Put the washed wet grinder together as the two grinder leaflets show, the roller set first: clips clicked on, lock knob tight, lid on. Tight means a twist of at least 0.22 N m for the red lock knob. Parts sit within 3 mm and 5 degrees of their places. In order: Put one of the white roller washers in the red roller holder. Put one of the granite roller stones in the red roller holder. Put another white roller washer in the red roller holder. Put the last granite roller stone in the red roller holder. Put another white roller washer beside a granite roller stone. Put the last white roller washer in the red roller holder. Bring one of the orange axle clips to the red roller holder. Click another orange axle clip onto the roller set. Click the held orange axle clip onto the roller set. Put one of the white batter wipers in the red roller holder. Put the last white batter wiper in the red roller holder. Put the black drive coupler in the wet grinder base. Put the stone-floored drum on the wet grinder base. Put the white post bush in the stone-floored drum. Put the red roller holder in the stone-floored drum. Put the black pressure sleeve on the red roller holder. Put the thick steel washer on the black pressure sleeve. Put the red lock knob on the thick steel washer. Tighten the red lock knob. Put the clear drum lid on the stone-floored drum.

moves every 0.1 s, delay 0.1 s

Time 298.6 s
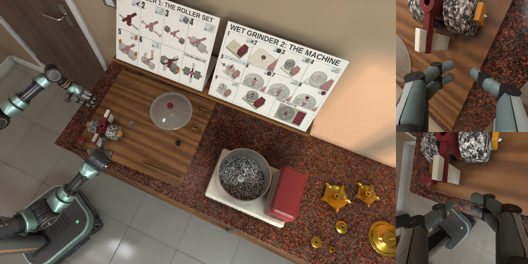C567 R380798348469585543592539490028t500477646i512522646m488522646e342773272 L356799414544588479411546506026t500522645i512480646m488479646e272755373

hold
hold
hold
R499494508499501501500 L505496494501501499500
R498487519 L512490489502502498500
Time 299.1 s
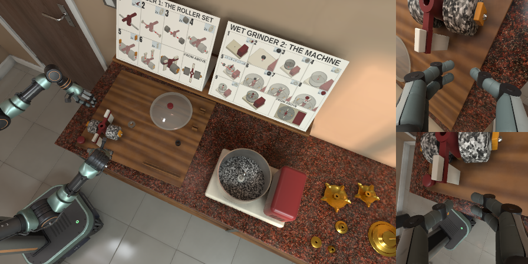C567 R380798348469585543592539490028t500477646i512522646m488522646e342773272 L356799414544588479411546506026t500522645i512480646m488479646e272755373

R495484529497501501500 L518487483503503498500
R491485535495502502500 L522486480504504498500
R487489536494501501500 L525488476504505498500
R485495532494500501500 L525491473504505498500
R486499524495500501500 L521494473504505498500
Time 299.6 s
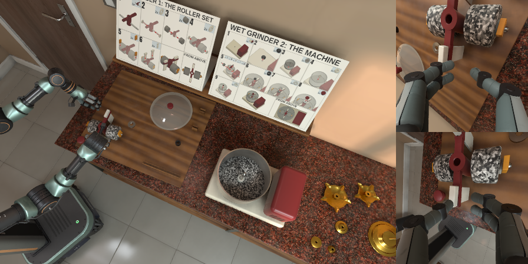C567 R377792364467587537590541485028t500477646i512522646m488522646e342762287 L367793405545587481414548515026t500522645i512480646m488479646e279753367

R489500516496500500500 L518497476504504499500
R494500507 L513499482503503500500
R497500502 L509499487502502500500
L504500493
R499499499
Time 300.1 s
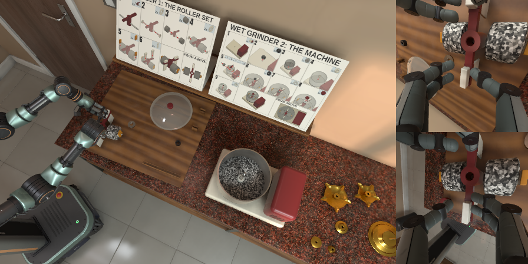C567 R372792372466589532590540483028t500477646i512522646m488522646e341756294 L377792395545588483415548523026t500522645i512480646m488479646e284751360

hold
hold
R500506499 L498506500
R500513500 L498513500500500499500
R499515500499500500500 L498515500
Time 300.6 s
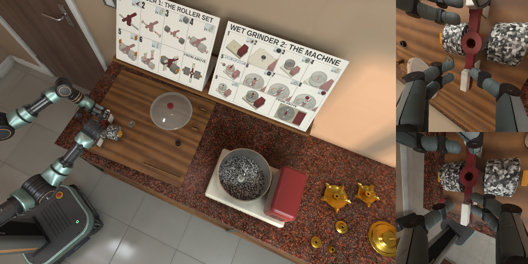C567 R372794372466589532590540483028t500477646i512522646m488522646e341756294 L377794394545588483416548524026t500522645i512480646m488479646e284751360

R499514499 L498513500
R499512499 L498512499
R499511499 L498511498
R499506499 L499506499
R499501499
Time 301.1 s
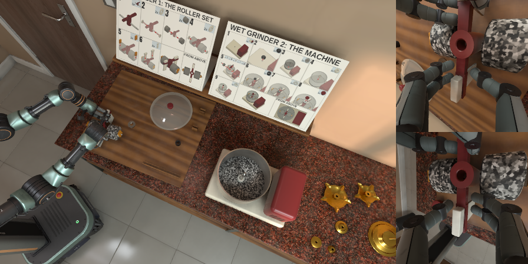C567 R372801372466589531590540482028t500477646i512522646m488522646e340757293 L377801394546587483416549523026t500522645i512480646m488479646e283753360

hold
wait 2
Rt500505499i500497500m500497500 Lt500496500i500504500m500503500
R499499499t500506499i500496500m500496500 Li500505500
Rt500505500i500496501 Lt500496500m500504500
Rt500499500i500496500m500496500 Lt500496500i500499500m500504500
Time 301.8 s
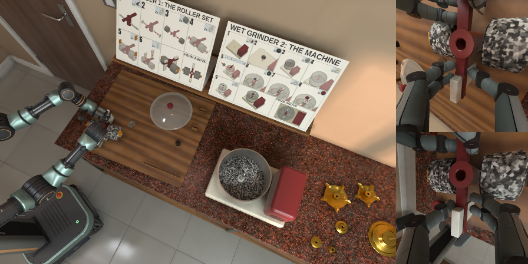C567 R372802372466589531590540482021t500481645i512520646m488519646e340757293 L377802395546587483416549523020t500519645i512482647m488481646e283753360

Rt500499500i500495500m500496500 Lt500496500i500499500m500499500
Ri500494500m500496501 Lt500495498i500506498m500503499
Ri500495500m500496500 Lt500489496i500511497m500509497
Ri500500499m500495500 Lt500485493i500515495m500514495
Rt500503499i500497499m500498499 Li500513495
Rt500510497i500492497m500494498 Lt500484493i500514495m500513495
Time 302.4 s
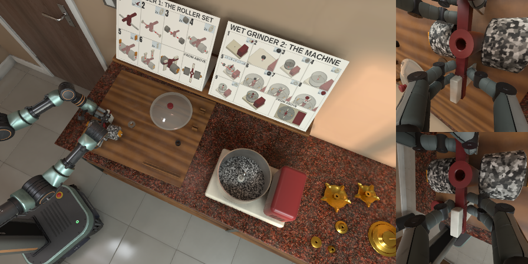C567 R373802372466589531590540482018t500480646i512515647m488514647e340757293 L377802395546587483416549523015t500516645i512484646m488483646e283753360

Rt500516494i500487495m500489495
Rt500517493i500486495m500487495
Ri500485495m500487495
Ri500486495
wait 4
R498497499
hold
R498497499
hold
R498497499
hold
R498494499 L498496498
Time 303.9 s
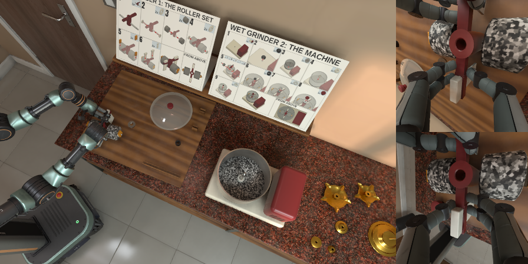C567 R372802372467589531590540482014t500482645i512514646m488513646e340757293 L377802395546587483416548523015t500516645i512484646m488483646e283753360

R498489499e503488501 L498491498e501489502
R499483499e504481501 L499484499e502480503
R499476498e504476501 L499476498e502475503
R499473497t500514494i500486495m500486494e504475501 L498473498t500488495m500513495e502475503
R499471498m500486494e504474501 L498471499t500492497i500504499m500510497e502474503
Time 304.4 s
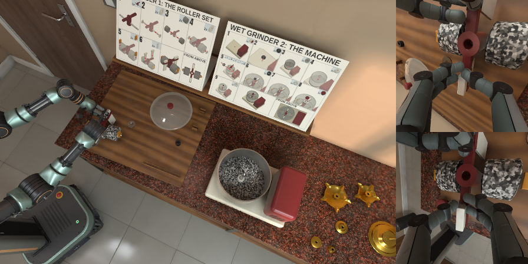C567 R372795372467589531590540482005t500487644i512506644m488513646e340752293 L377795394546587483416549524000t500504640i512496642m488490643e283747360

R499472499m500484493e504475502 L498475500t500496499i500503500m500503500e501475503
R499474500t500511495m500483493e504475501 L499476500t500495499i500505499m500503500e501475503
R499505500500500500500i500499500e502495500 L499505499t500494498i500506499m500505499e501494502
Rm500484494e502513500 Lt500493497i500507498e501512502
Lt500492496m500506498
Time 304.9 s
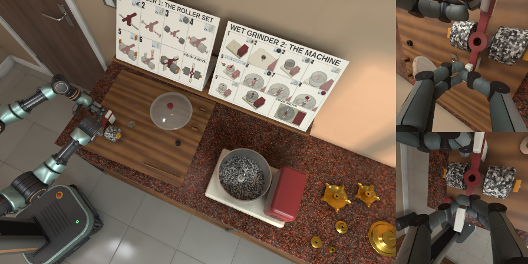C567 R372789372467589531590540483002t500487644i512499642m488512646e340742293 L377789394546587483416548523000t500503641i512496644m488495643e284738360

Li500507497m500506498
Li500507497
Lt500509504i500493503m500494503
L499499499500502500500t500518504i500484503m500485503
R497499500 L500499499500504500500t500519503i500482502m500483502
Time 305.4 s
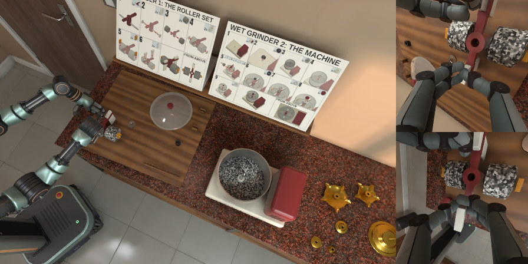C567 R372789372467589531590540482002t500487644i512499642m488513646e340746293 L377789394546587483416549524000t500507643i512494645m488493645e284741360

R496498501 L500499499500505500500m500488501
R495498501 L500499499500506500500
R495498501 L500499498500506500500
L500498498500505500500
L499498498500504500500
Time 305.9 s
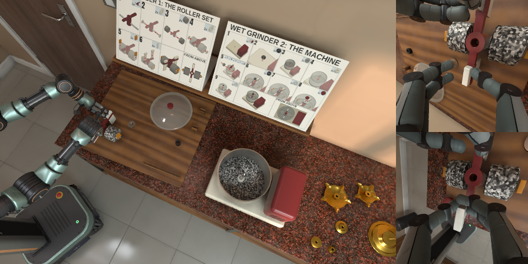C567 R371789373467589531590539482002t500487644i512499642m488513646e339746294 L378789394544587478419549532027t500523645i512478646m488479646e285736363

R498499499 L498498499
hold
hold
hold
R498501500 L498501499
R498508500e502507501 L498508499e501505501
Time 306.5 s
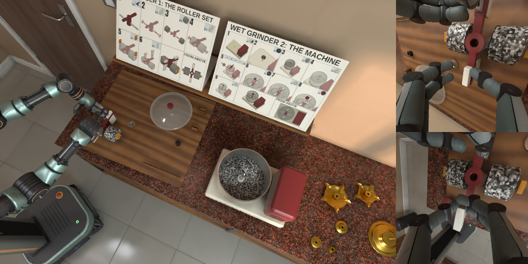C567 R371789372467589531590539482002t500487644i512499642m488513646e339746294 L378789394543587477420549534028t500523645i512478646m488479646e286734364

R498515500e502515501 L498514499e501515501
R498517500e502517501 L498517499e501517501
R499511500e502511501 L499511499e501510501
R499505499
hold
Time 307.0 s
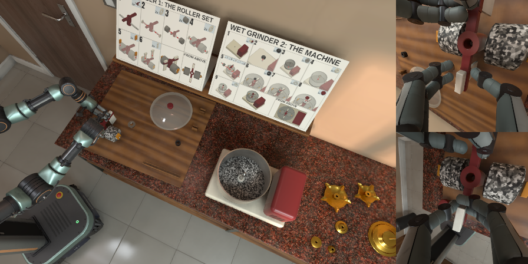C567 R371795373467589531590540482001t500487644i512499642m488512646e339753294 L378797394543587477419549534028t500523645i512478646m488479646e286741364

hold
hold
hold
R499502498t500508497m500489496 L499499499500501500500
R499503498t500502499m500497499 L499499499500502500500
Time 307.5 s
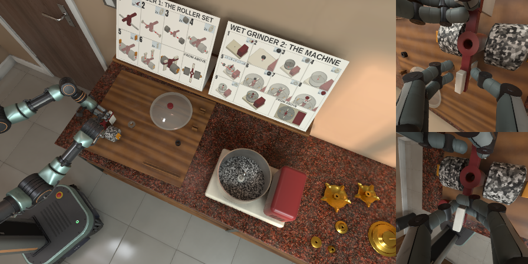C567 R371795373467589531590540482001t500487644i512499642m488512646e339753294 L378796394543587477420549534028t500523645i512478646m488479646e286741364

R498503498500503500500t500499500i500501500m500501500 L499499499501502500500
R498501499501505500500t500498500i500503500m500503500 L499499499501502500500
R498500499501506500500t500497500i500504501m500504500 L500498498500503500500
R498499499500506500500t500495500i500509501m500505500 L499498499
R498499499500507500500t500492500i500516503m500507500 L498498499500501500500
